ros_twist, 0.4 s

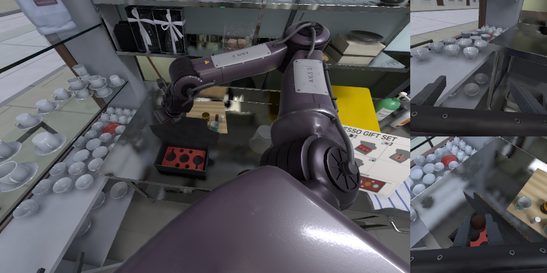R 533 -209 1170, 65 1 -76, 1 -100 0, 22. L 406 373 909, 90 -33 -29, -35 -94 -4, 110. Base. Head -42 52. Camera 109 -49 1577, 46 -41 -79, -67 -74 0

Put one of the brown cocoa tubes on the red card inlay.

right_twist: {linear: {x: -0.038, y: 0.012, z: -0.227}, angular: {x: -0.01, y: 0.00, z: -0.51}}
right_gripper: {position: 0.013}
left_twist: {linear: {x: 0.000, y: 0.000, z: 0.000}, angular: {x: 0.00, y: 0.00, z: 0.00}}
left_gripper: {position: 0.110}
cmd_vel: {linear: {x: 0.000, y: 0.000}, angular: {z: 0.000}}
head: {pan: 0.00, tilt: 0.00}
